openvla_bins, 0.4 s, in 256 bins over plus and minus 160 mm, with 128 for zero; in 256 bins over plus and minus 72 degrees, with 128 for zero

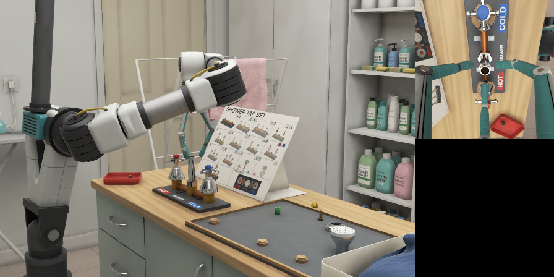R -53 49 1912, 0 98 18, -100 1 -2, 47, tips 0 -30 200, 25 14 199, -26 15 200. Base. Camera 1430, -1 -98 -18

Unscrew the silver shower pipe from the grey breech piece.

128 178 137 128 128 128 68 128 128 128 128 128 128 128 128 128 128 128 128
